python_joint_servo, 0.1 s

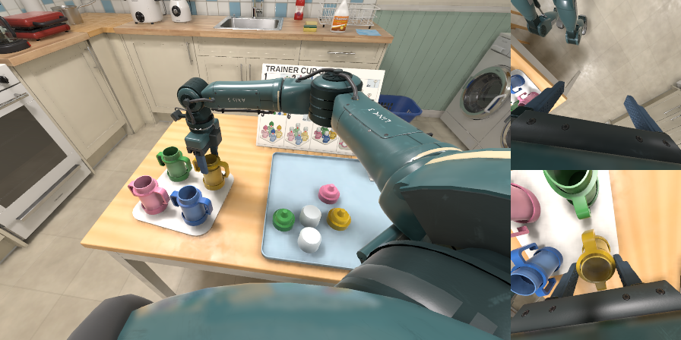R joints 85 28 -93 72 -92 84 2, 559 -167 101, -1 0 -100, 67 -74 0, 63. L joints 21 109 14 123 -53 108 -142, 262 361 372, 0 0 -100, 0 100 0, 110. Torso joints 344. Base. Head -32 45. Camera 98 -43 524, 60 -37 -71, -53 -85 0
right.servo_j([1.484, 0.492, -1.622, 1.253, -1.613, 1.468, 0.028])
right.gripper.move(0.063)
left.servo_j([0.373, 1.907, 0.247, 2.146, -0.932, 1.885, -2.484])
left.gripper.move(0.110)
torso.move(0.344)
base.move(0.000, 0.000, 0.000)
head.move(-0.554, 0.787)

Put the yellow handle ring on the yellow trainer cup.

right.servo_j([1.455, 0.487, -1.622, 1.243, -1.634, 1.445, 0.025])
right.gripper.move(0.053)
left.servo_j([0.378, 1.897, 0.238, 2.154, -0.940, 1.884, -2.480])
torso.move(0.347)
